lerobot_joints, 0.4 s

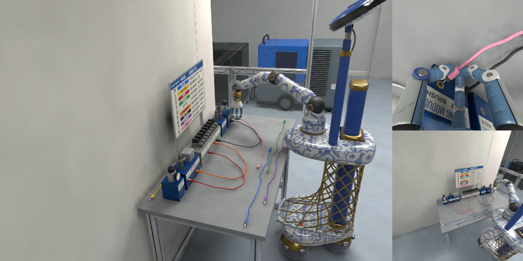R joints 34 65 22 56 -21 62 -118, 630 -248 875, 2 0 -100, -25 97 0, 8, tips 0 -15 146, 7 9 144, -5 8 142. Torso joints 571. Base. Camera 29 1947 1928, 36 -82 -45, -93 -37 -7
{"j1.pos": 33.6, "j2.pos": 64.7, "j3.pos": 21.6, "j4.pos": 55.9, "j5.pos": -21.4, "j6.pos": 61.8, "j7.pos": -118.2, "grip.pos": 6, "thumb_x.pos": 0.0, "thumb_y.pos": -15.3, "thumb_z.pos": 145.9, "index_x.pos": 7.4, "index_y.pos": 8.7, "index_z.pos": 144.0, "middle_x.pos": -4.6, "middle_y.pos": 8.0, "middle_z.pos": 141.9, "t1.pos": 571.0, "forward.pos": 0.0, "left.pos": 0.0, "turn_left.pos": 0.0}

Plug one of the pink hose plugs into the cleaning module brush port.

{"j1.pos": 33.6, "j2.pos": 65.2, "j3.pos": 22.0, "j4.pos": 55.2, "j5.pos": -21.3, "j6.pos": 59.9, "j7.pos": -118.6, "grip.pos": 5, "thumb_x.pos": 0.0, "thumb_y.pos": 7.8, "thumb_z.pos": 132.8, "index_x.pos": -13.3, "index_y.pos": -7.4, "index_z.pos": 127.2, "middle_x.pos": 11.5, "middle_y.pos": -6.6, "middle_z.pos": 128.2, "t1.pos": 571.1, "forward.pos": 0.0, "left.pos": -0.2, "turn_left.pos": 0.0}
